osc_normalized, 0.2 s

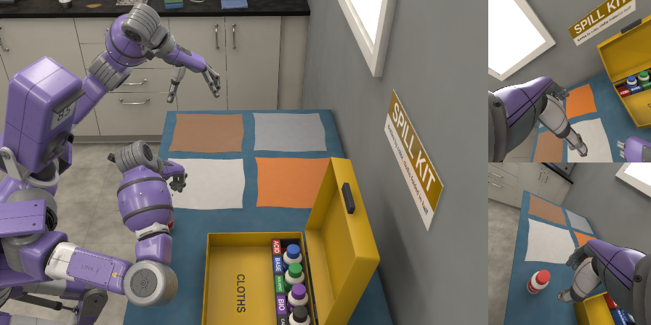R 436 -46 961, 0 -1 -100, 77 64 0, 54, tips 15 12 125, 24 81 125, 6 82 125, -10 41 66. L 534 23 1213, 0 0 -100, -100 0 0, 96, tips 15 12 123, 21 -106 124, 4 -106 125, -13 -107 122. Base. Camera 377 -1040 1838, 21 76 -62, 96 -27 0

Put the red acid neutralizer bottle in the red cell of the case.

[-0.084, 0.118, -0.098, 0.004, -0.003, 0.062, -0.14, 0.000, 0.000, 0.000, 0.000, 0.000, 0.000, 0.000, 0.000, 0.000, 0.000, 0.000, 0.000, 0.000, 0.000, 0.000, 0.000, 0.000, 0.000, -1.00, 0.000, 0.000, 0.000, 0.000, 0.000, 0.000, 0.000, 0.000, 0.000, 0.000, 0.000, 0.000, 0.000, 0.000, 0.000]
